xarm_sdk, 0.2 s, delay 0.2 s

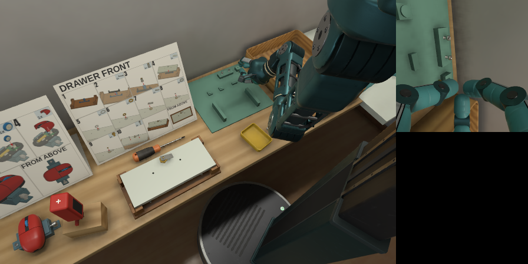R 371 -363 100, 75 -38 -55, 17 -68 71, 7, tips 0 -14 151, 9 5 151, -9 5 151. Base. Camera 103 384 831, 28 -45 -85, -82 -57 3
arm.set_servo_cartesian([371.1, -362.6, 99.6, 127.5, -26.3, 44.1])
arm.set_gripper_position(39)
arm.move_thumb(0.0, -13.8, 151.3)
arm.move_index(9.0, 5.2, 151.0)
arm.move_middle(-9.4, 5.4, 151.0)
base.move(0.0, 0.0, 0.0)

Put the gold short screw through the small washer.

arm.set_servo_cartesian([374.9, -372.5, 87.0, 133.2, -37.5, 32.8])
arm.set_gripper_position(68)
arm.move_thumb(0.0, -14.6, 151.9)
arm.move_index(12.9, 7.6, 152.4)
arm.move_middle(-12.3, 6.8, 152.4)
base.move(-0.1, 0.0, 0.0)
